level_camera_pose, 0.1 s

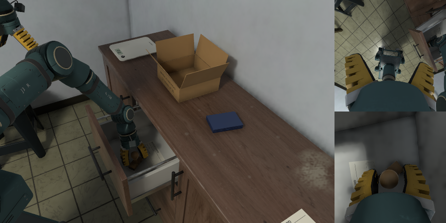R -118 828 628, 21 91 -36, -87 0 -49, 53. L -485 415 757, 0 100 0, 96 0 -27, 87. Camera 865, 1 67 74, 100 -1 0
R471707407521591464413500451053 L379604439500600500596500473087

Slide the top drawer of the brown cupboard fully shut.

R471704407521591463413500451052
